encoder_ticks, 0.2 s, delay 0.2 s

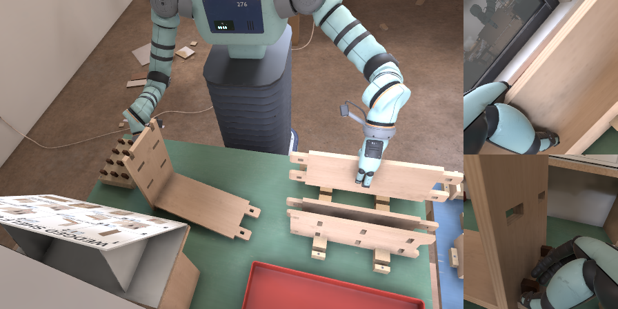R joints 21 20 -5 100 51 -72 59, 554 -184 869, 17 56 -81, 97 -22 5, 20, tips 12 23 105, 18 55 105, 3 56 105. L joints 40 52 1 90 81 -103 40, 570 413 1016, 0 0 -100, -100 4 0, 6, tips 14 -29 105, 19 -47 105, 4 -48 105. Torso joints 266. Base. Camera 991 298 1692, -53 -26 -81, -23 96 -15
2292,2276,1996,3191,2623,1227,2720,20,12,23,105,18,55,105,3,56,105,2498,2644,2060,3066,2973,872,2506,6,14,-29,105,19,-47,105,4,-48,105,266,0,0,2048

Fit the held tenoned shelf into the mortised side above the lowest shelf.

2291,2314,2023,3261,2690,1142,2772,20,13,24,104,17,55,105,3,56,105,2500,2646,2029,3141,2937,871,2460,0,17,-54,94,17,-31,99,4,-40,102,266,0,0,2048
